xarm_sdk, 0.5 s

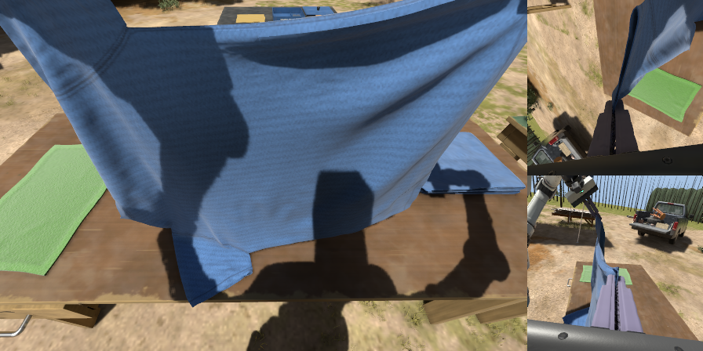R 417 -257 1333, 19 96 -21, 98 -20 0, 3. L 416 274 1360, 57 42 -71, -74 -10 -66, 3. Base. Head 0 49. Camera 148 0 1365, 66 0 -75, 0 -100 0
right.set_servo_cartesian([416.9, -256.9, 1333.1, 179.4, -78.0, 79.4])
right.set_gripper_position(18)
left.set_servo_cartesian([415.9, 273.7, 1359.8, -136.8, 14.5, -68.8])
left.set_gripper_position(18)
base.move(0.0, 0.0, 0.0)
head.move(0.0, 48.7)

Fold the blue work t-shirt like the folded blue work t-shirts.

right.set_servo_cartesian([416.7, -257.1, 1333.3, 179.3, -78.0, 79.5])
right.set_gripper_position(0)
left.set_servo_cartesian([414.8, 273.7, 1359.7, -136.5, 13.8, -68.8])
left.set_gripper_position(0)
